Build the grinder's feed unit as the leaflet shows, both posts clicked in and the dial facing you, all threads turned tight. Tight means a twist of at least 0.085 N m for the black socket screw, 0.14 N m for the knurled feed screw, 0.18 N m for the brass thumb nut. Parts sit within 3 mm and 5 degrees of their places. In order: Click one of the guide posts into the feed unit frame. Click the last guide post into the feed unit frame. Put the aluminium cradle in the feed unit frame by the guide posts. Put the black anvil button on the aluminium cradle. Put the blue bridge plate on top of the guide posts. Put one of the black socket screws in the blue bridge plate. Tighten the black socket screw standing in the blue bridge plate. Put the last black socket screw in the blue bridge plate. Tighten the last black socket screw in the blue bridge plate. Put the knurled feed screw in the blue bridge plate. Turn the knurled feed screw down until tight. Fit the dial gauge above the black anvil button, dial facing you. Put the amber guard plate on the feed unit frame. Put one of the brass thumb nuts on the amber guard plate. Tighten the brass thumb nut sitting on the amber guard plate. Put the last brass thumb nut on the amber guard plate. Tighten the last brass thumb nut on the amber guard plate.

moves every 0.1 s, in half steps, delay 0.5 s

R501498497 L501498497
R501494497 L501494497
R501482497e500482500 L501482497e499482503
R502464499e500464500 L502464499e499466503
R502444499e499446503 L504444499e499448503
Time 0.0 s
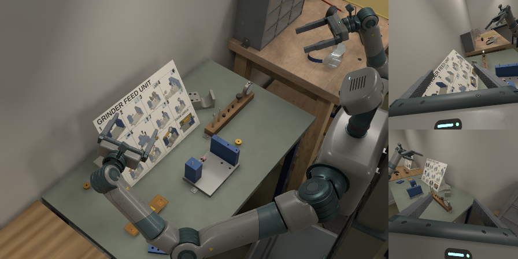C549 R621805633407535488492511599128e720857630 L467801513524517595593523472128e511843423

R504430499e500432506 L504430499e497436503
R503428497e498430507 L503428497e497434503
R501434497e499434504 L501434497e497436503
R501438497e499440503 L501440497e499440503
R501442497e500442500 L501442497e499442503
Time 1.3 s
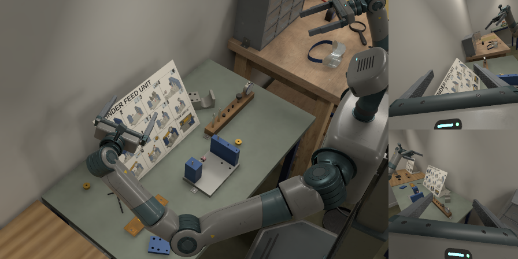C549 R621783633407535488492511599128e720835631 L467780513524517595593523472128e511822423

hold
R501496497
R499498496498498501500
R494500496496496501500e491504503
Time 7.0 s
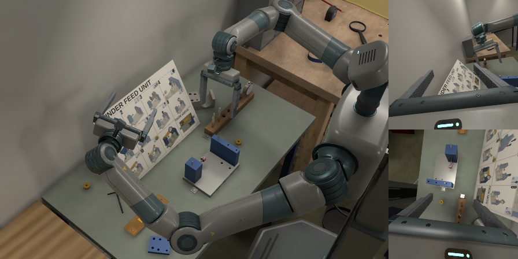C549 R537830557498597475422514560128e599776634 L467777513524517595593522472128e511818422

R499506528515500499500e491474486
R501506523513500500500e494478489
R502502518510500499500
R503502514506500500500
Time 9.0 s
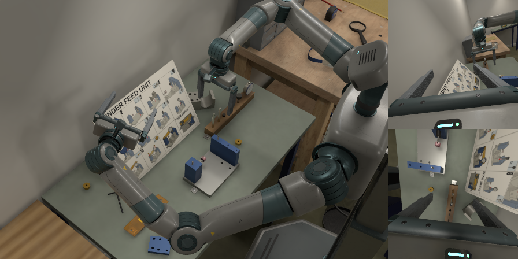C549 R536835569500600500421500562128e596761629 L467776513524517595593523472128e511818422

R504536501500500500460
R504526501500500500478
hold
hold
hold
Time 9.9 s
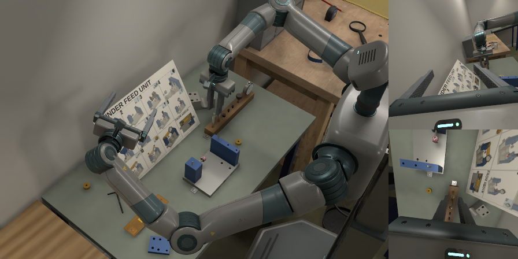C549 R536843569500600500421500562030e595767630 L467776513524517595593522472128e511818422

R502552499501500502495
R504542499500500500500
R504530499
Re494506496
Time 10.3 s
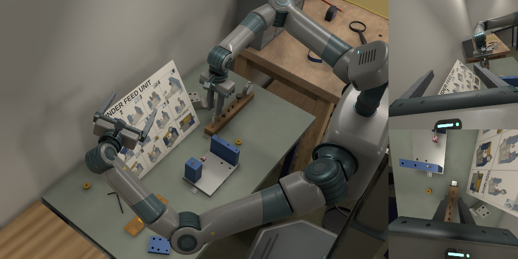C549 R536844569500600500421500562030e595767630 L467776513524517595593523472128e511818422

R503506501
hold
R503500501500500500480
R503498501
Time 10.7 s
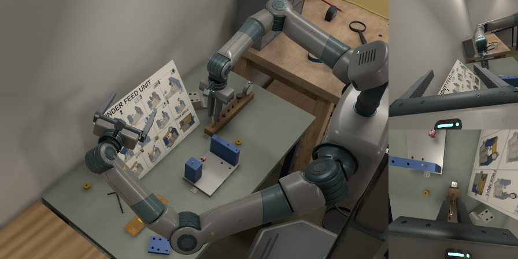C549 R536852568500600500421500562020e594772630 L467777513524517595593522472128e511818422

hold
hold
hold
hold
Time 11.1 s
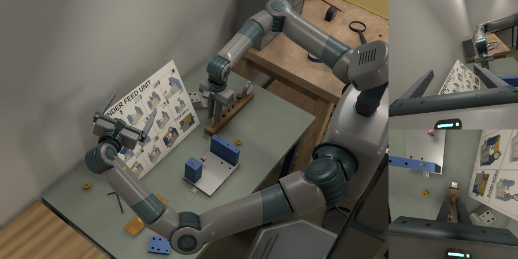C549 R536854568500600500421500562014e594772629 L467776513524517595593523472128e511818422

R503474501
R504448499
R504410494
R507384483
R510372461
R516372435
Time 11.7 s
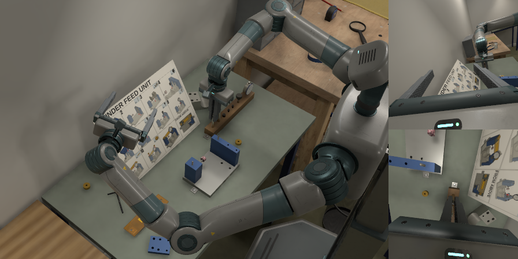C549 R536854568500600500421500562008e594772629 L467777513524517595593522472128e511818422

R521390406e470428447
R526412384e458434432
R529438368
R531460359
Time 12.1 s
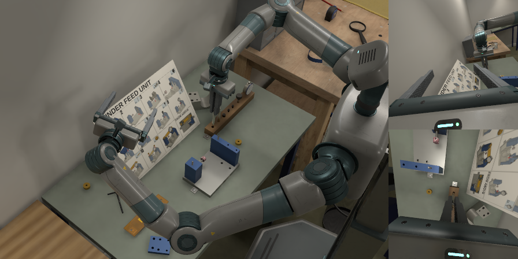C549 R536841567500600500421500562008e594766629 L467776513524517595593523472128e511818422

R529498361
R527538373
R523584406
R516614440
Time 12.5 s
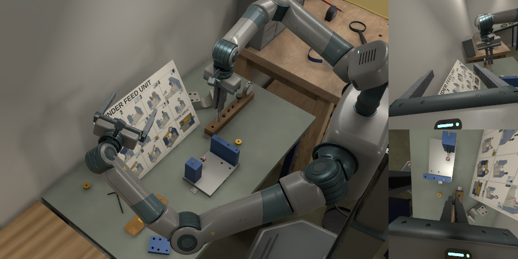C549 R539824553500600500421500562008e591755622 L467777513524517595593523472128e511818422

R509620472
R507610489
R506584498e486550496
R504560499
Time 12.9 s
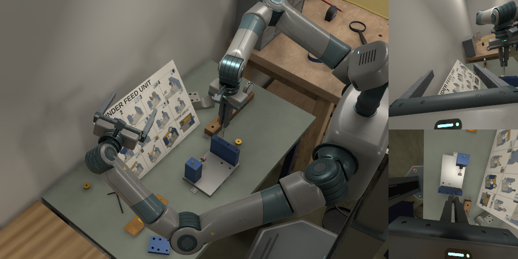C549 R543826530500600501421500562008e579752606 L467776513524517595593523472128e511818423

R504538499
R504526499
R503514501
hold
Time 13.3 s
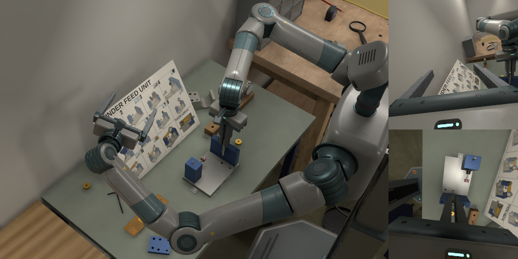C549 R544844526501600500421500562008e575762604 L467777513524517595593522472128e511818423

hold
hold
hold
R503502501
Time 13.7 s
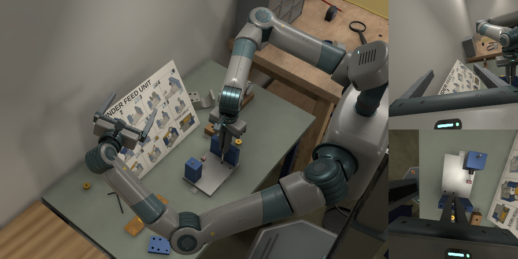C549 R544850526500600500421500562008e574765603 L467776513524517595593523472128e511818422

R503506501
R503510503
R503512501
R503512501
R503512501
R503510501
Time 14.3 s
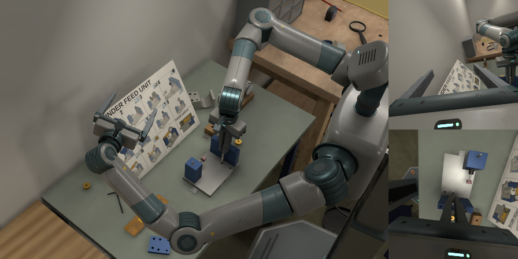C549 R544850526500600500421500562008e574766603 L467776513524517595593523472128e511818422

R503510501
R503510501
R503512501
R503510501
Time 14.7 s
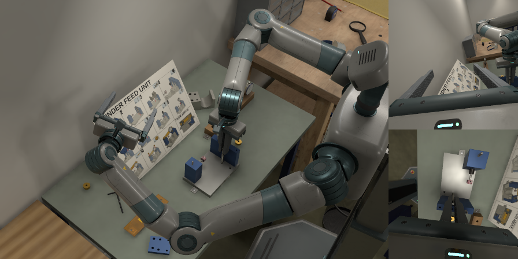C549 R544852526500600500421500562008e574767603 L467776513524517595593522472128e511818422

R503498501
hold
hold
hold
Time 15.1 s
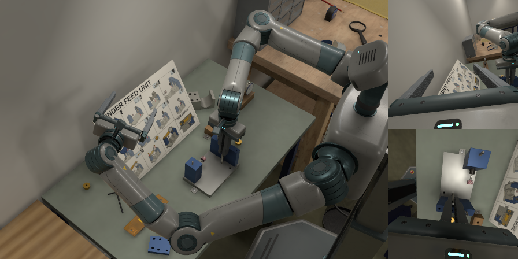C549 R544854526500600500421500562008e574768603 L467776513524517595593523472128e511818422

hold
hold
R504504501
R503508501
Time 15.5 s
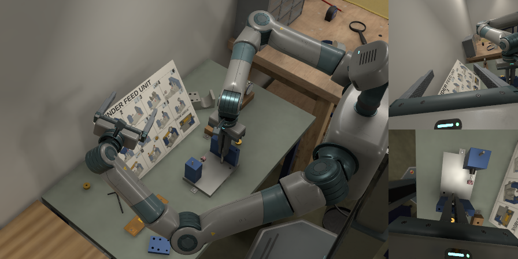C549 R544854526500600500421500562008e574768603 L467777513524517595593522472128e511818423

R503512501
R503516501
R503520501
R503520501
hold
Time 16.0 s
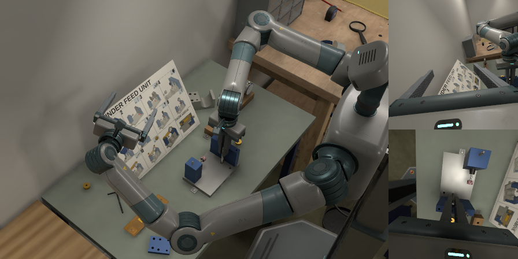C549 R544854526500600500421500562008e574768603 L467776513524517595593523472128e511818423

R503518501
R503512501
R503504501
R503500501
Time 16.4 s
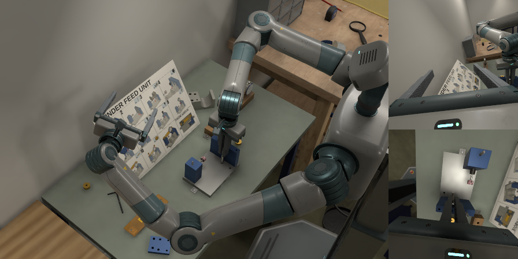C549 R544854526500600500421500562008e574769603 L467776513524517595593523472128e511818423

R503496501
R503494501
hold
hold
R503494501500500500514
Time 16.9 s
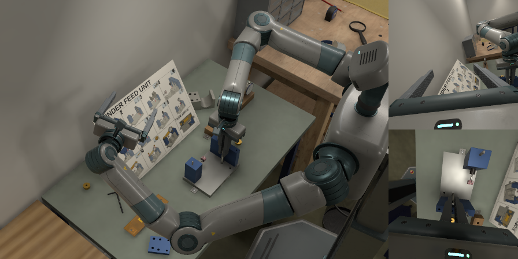C549 R544854526500600500421500562008e574769603 L467777513524517595593522472128e511818423

hold
hold
hold
R503496501
R503476501
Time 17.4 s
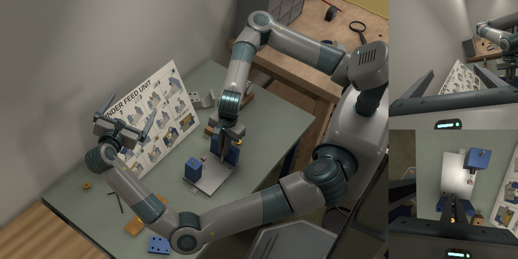C549 R544854526500600500421500562010e574768603 L467776513524517595593522472128e511818423

R502450506501500502500
R500416519501500510500
R498396539500500519503
R494404570500500532500
R489430599499500540500
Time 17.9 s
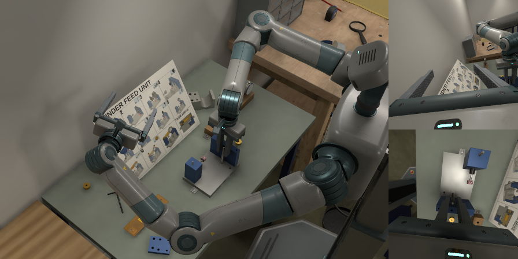C549 R544853526500600500421500562022e574768603 L467776513524517595593523472128e511818422

R487464625501500540500e595480612
R488486641500500532503e602502615
R495500647501500510500e598512604
R501506647500500487500e586518587
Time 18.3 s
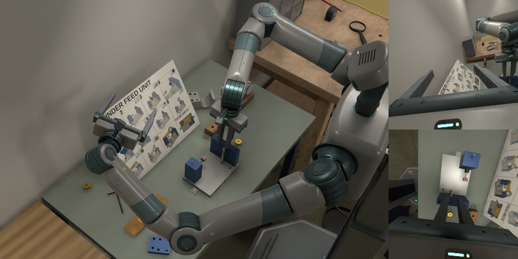C549 R543840531492600500421494562025e579759609 L467776513524517595593522472128e511818423

R507508639500500468500
R510512625499500460500
R512524597500500462500
R510536568501500470500
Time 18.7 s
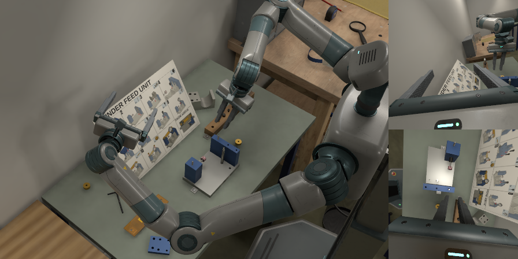C549 R541835548475597500424480562028e590756622 L467776513524517595593523472128e511818423

R507536540
R504530520501500491500
hold
R503508503
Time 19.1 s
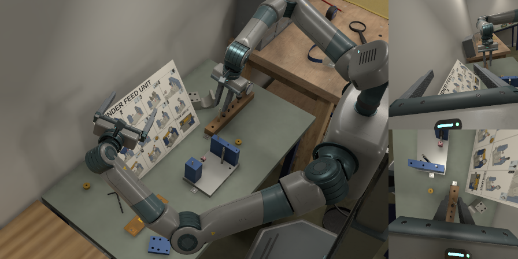C549 R541838571492600500421494561028e603760635 L467776513524517595593523472128e511818422

hold
hold
hold
R502518499
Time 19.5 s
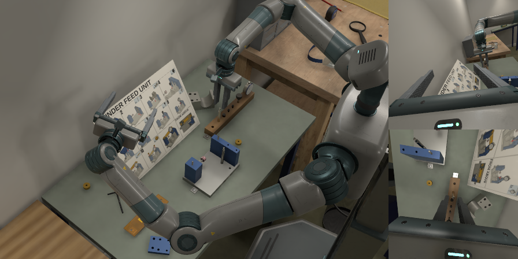C549 R542843576500600500421500561028e602763635 L467776513524517595593523472128e511818422

R504538499500500500494
R504552499
R504554501500502500492
R503542501
R503530501
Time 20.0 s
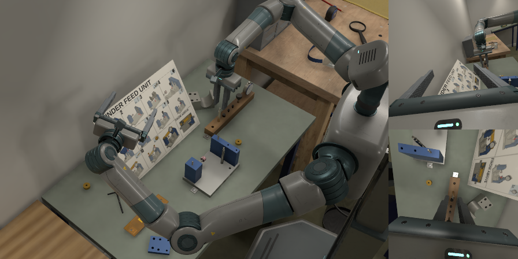C549 R542843576500600500421500561028e602763635 L467776513524517595593523472128e511818422

hold
hold
hold
R504500501500500500480
